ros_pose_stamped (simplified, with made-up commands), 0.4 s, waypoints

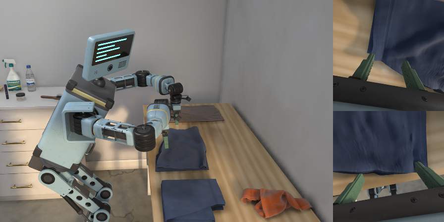R 475 -144 932, 10 -2 -99, 0 -100 2, 110. L 571 138 925, 4 0 -100, 0 -100 0, 59. Base. Camera 307 -1731 1772, 10 92 -38, 99 -10 1
right_pose: {position: {x: 0.4753, y: -0.1440, z: 0.9323}, orientation: {x: 0.999, y: 0.001, z: 0.052, w: 0.010}}
right_gripper: {position: 0.1100}
left_pose: {position: {x: 0.5713, y: 0.1382, z: 0.9251}, orientation: {x: -1.000, y: -0.001, z: -0.022, w: 0.002}}
left_gripper: {position: 0.0595}
base: {forward: 0.0000, left: 0.0000, turn_left: 0.000}

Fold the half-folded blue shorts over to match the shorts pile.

right_pose: {position: {x: 0.4758, y: -0.1440, z: 0.9319}, orientation: {x: 0.999, y: 0.001, z: 0.052, w: 0.011}}
left_pose: {position: {x: 0.5722, y: 0.1379, z: 0.9251}, orientation: {x: -1.000, y: 0.000, z: -0.022, w: 0.002}}
base: {forward: 0.0909, left: 0.0473, turn_left: -0.001}
